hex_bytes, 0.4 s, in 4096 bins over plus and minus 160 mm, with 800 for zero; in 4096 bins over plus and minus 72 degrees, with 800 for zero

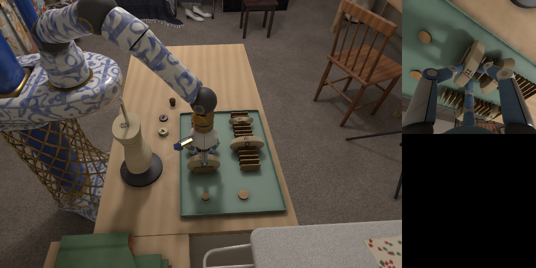R 5 727 538, 0 100 1, -6 -1 100, 29, tips 0 -22 147, 20 11 147, -20 12 147. Base. Camera 803, 0 75 66, 100 0 0

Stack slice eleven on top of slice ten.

800800800800800800EE18008497CF7967C37BE85B7C47C7800800800
